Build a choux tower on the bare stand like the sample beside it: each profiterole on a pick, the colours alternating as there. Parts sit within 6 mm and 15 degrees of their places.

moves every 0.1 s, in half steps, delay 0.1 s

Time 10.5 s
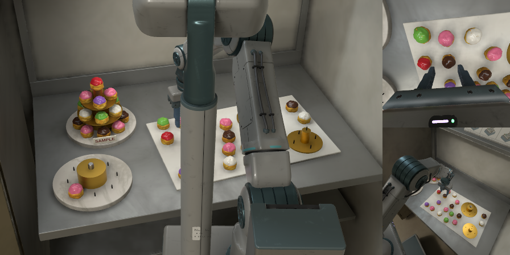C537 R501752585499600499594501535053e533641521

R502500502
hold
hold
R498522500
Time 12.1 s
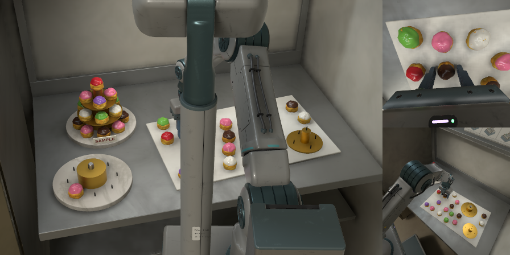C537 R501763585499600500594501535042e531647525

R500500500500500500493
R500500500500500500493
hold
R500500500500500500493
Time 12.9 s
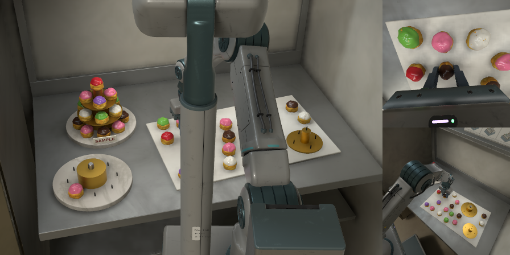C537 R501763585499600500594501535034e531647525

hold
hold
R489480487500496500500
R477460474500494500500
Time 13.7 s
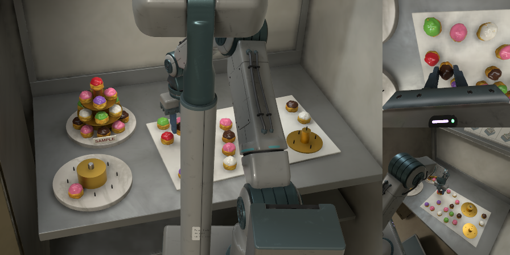C537 R492752576500600500591500541033e528638517

R437490434500488500500
R431492426498486500500
R430492422498486500500
R430492424500486500500
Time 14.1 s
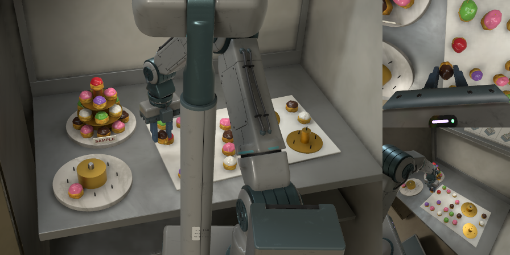C537 R475750558500600500586500551033e521633510

R428492424500484500500
R428492422500484500500
R430492422500486500500
R430492424498486502500
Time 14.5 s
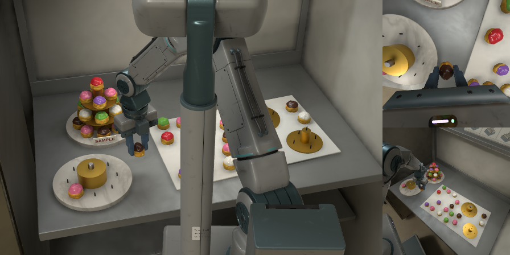C537 R461748543500600500580500559033e513630504

R428492424498486502500e470496479
R428492424500486500500e466498477
R430494424500486500500
R435496428500488500500
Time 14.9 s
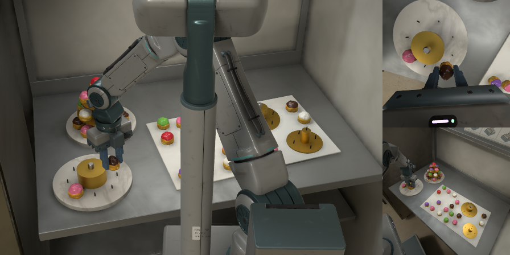C537 R446747527500600499574501568033e505629498

R450496444500492500500
R464496461500494500500
R482498480
hold
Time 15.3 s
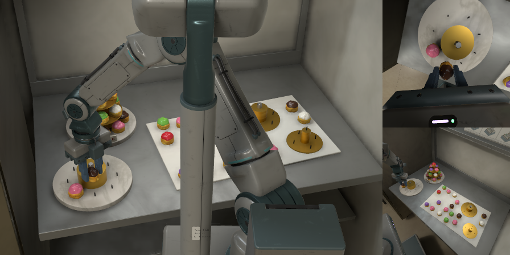C537 R437746518500600500570500571033e500629495

R500500500
hold
R500502500
R504518498
R506536495
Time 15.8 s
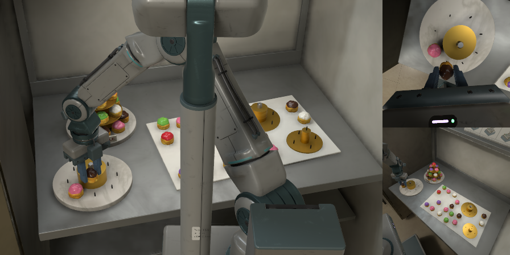C537 R437748518500600500570500571033e499630495

R506546495
R504544498
R502536498
R502528498
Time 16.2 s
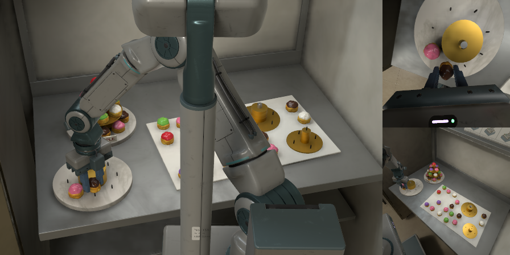C537 R438756517500600499570500571033e496634497

R500520500
R500516500
R500510500
R500506500
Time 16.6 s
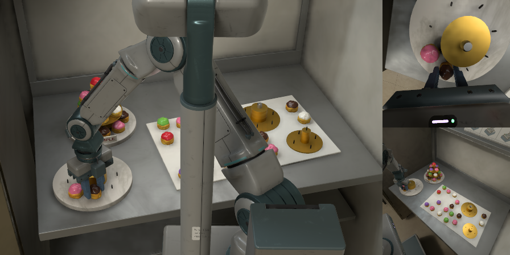C537 R438761517500600499570500571033e494636498

hold
hold
hold
R500500500500500500514
hold
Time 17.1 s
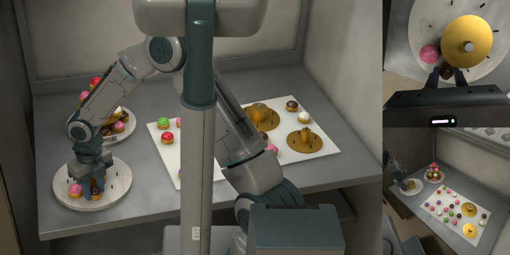C537 R438761517500600499570500571033e494636498

hold
hold
R502484500
R504458502
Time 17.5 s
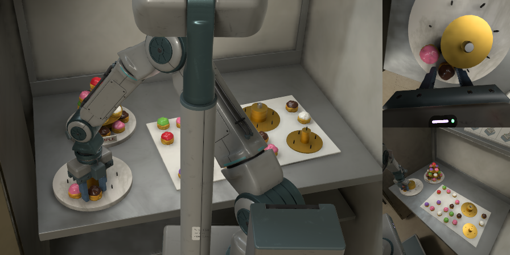C537 R438761517500600499570500571047e495636498

R517446508500498500505
R536454519500496500500
R560470534500494500500
R579486545498494500500
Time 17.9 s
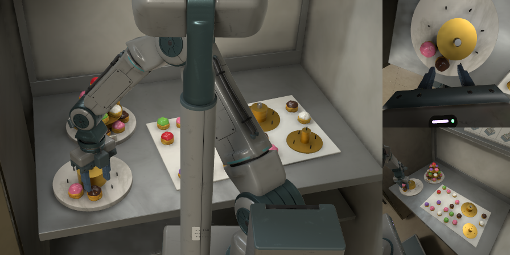C537 R444751520500600500569500573052e503629497

R591498552498492500500
R598502555500490500500
R598502555500490500500
R598502553500490500500
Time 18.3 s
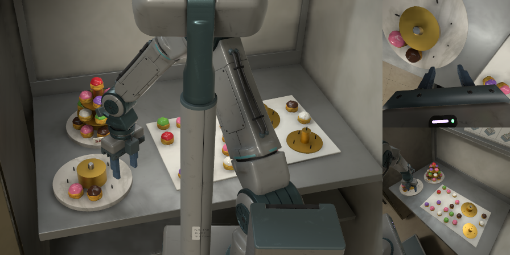C537 R464750531499600499564501577052e517626501

R596502555500488500500
R598502553500488498500
R598502553500490498500e564500518
R598502555500490500500
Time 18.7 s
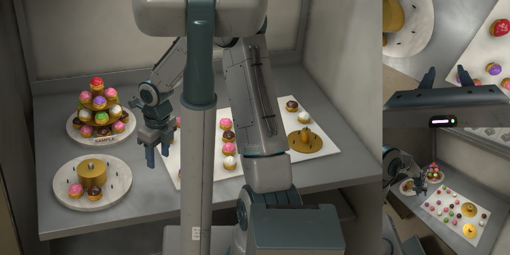C537 R485751542500600499557501582052e530625505

R598502555500488500500
R598502553502488500500
R596502553502488500500
R596502555500488500500
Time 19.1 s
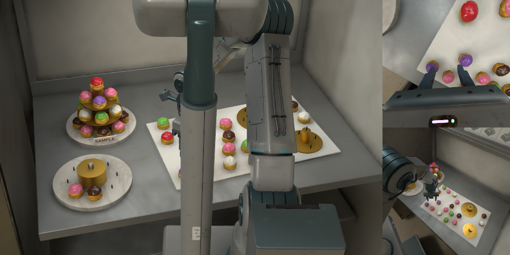C537 R506751554499600500549501587052e544627508

R598502555500490500500
R598502555500490500500
R596502553500490500500
R596502555500490498500
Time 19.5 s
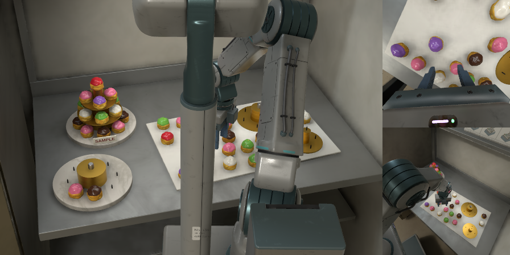C537 R530752567499600499541501591052e557631511

R596502553502490498500
R595502551502492500500
R583500546500492500500
R564500536500494500500
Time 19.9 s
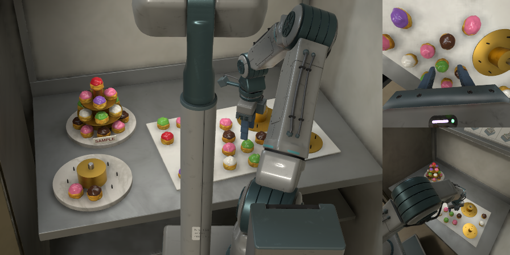C537 R549752577499600500536501593052e568637513

R538500522
R517500508
hold
hold
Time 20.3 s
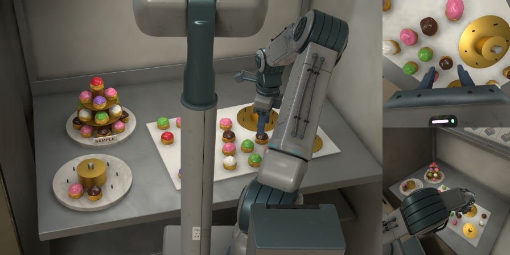C537 R556752581499600500534501594052e571639514

hold
hold
R498522500
R496542500e506524518
R498546500
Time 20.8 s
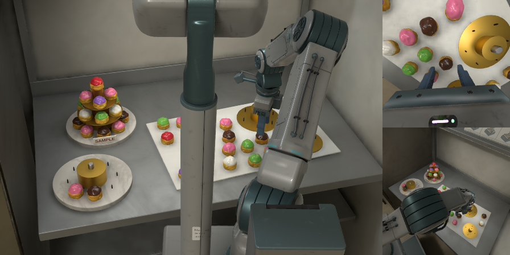C537 R555757581499600500534501594052e571641516

R500534500
R500524498
R498516500
R498510500
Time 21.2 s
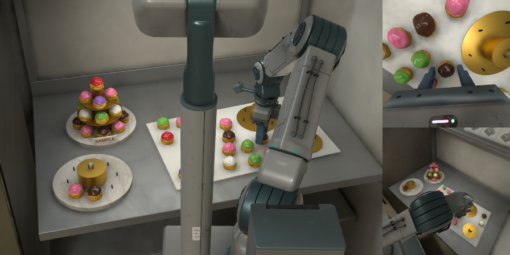C537 R555762581499600500534501594052e571644518

R500504500
hold
R500500500500500500493
hold
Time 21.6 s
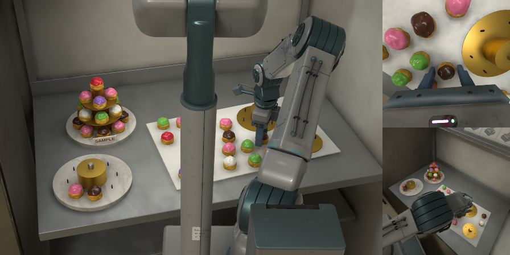C537 R555763581499600500534501594052e571645518

R500500500500500500493
hold
R500500500500500500493
hold
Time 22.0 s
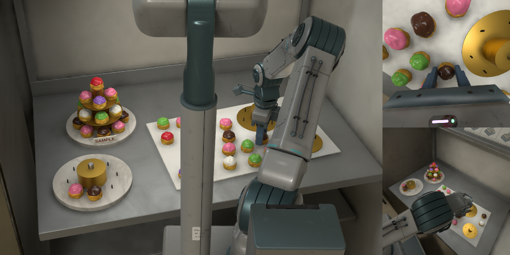C537 R555763581499600500534501594039e571645518

hold
R500500500500500500493
hold
hold
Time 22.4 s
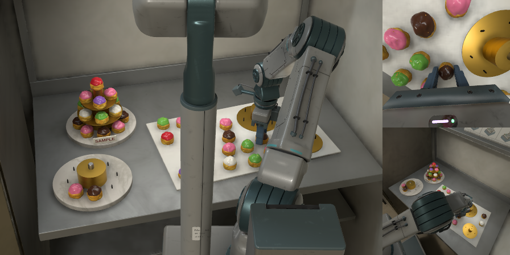C537 R555763581499600500534501594034e571645518

hold
R491474495500500500495
R481450492
R471446489500498500500
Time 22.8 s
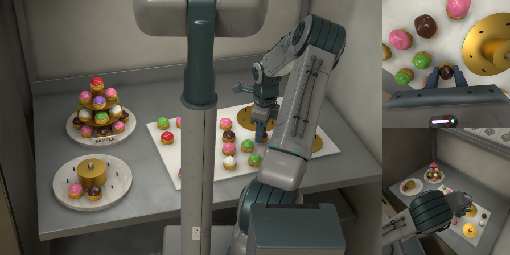C537 R552756580499600500534500594032e570641516

R462456486
R444470479
R421482469
R406492465500498500500
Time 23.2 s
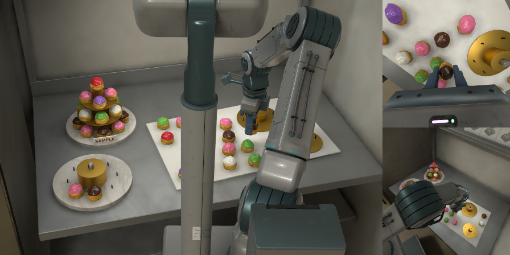C537 R541751576499600500533500594032e564635513

R404492463
R402492463500498500500
R402492463
R402492463498498500500
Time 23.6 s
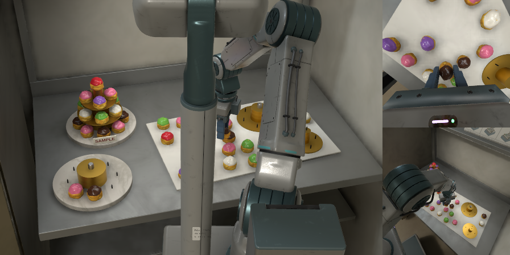C537 R519749568500600500532500595032e552631511

R402492463
R402494461500498500500
R402494461500496500500
R402492463
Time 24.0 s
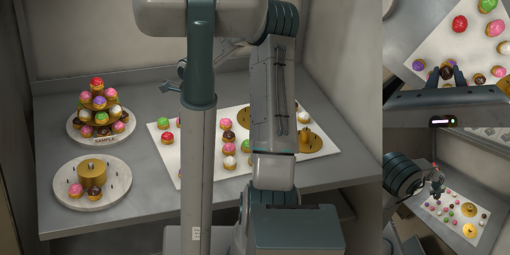C537 R498748560500600499530501596032e540629510

R402490465e452502499
R402492463500498500500e452504499
R402492461
R402492463500498502500
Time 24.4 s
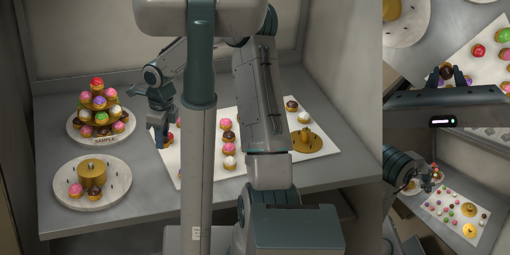C537 R476746552500600499529501596032e529630510

R402492463
R402494463500498500500
R402494461
R402492461500498500500
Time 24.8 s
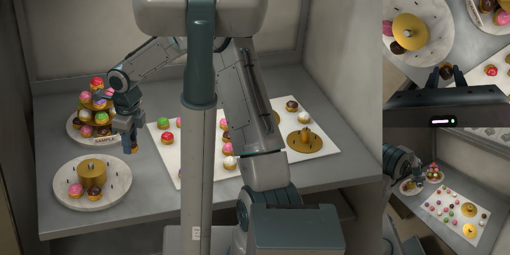C537 R454745544500600499527501596032e516633509

R402492463
R402496463500498502500
R402500463
R406504463
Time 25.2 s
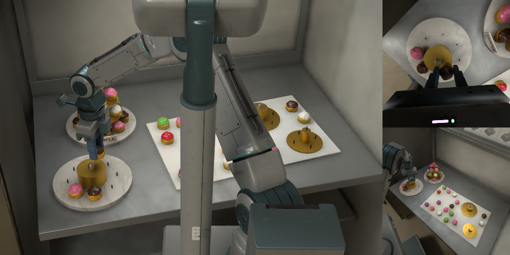C537 R433744536500600499526501597032e502638507

R410508466500498500500
R429512473
R452512481
R477506490
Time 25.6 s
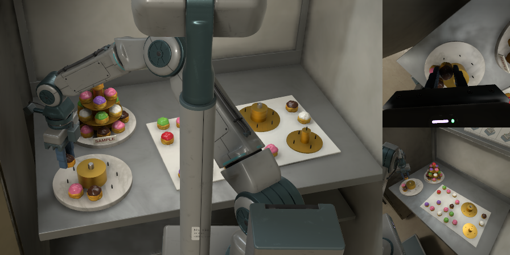C537 R417746530500600499525501597032e491646505

R492502499
hold
hold
R506518499
